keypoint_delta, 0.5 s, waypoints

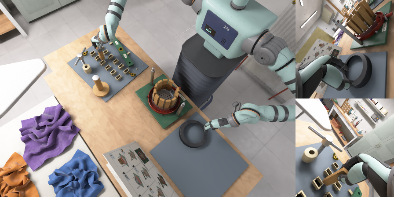R -253 833 668, 1 100 1, -81 0 59, 7, tips 12 30 105, 20 49 106, 5 50 105. L 344 861 210, -10 98 -15, 98 12 13, 26, tips 12 -20 105, 20 -59 105, 5 -58 105. Base. Camera 952, 3 92 40, 100 -4 0

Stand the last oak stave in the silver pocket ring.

R540444486496500505505499493t501512496i499493498m500494498 L501500500504501500495500498t500500500i500500500m500500500 B500500500
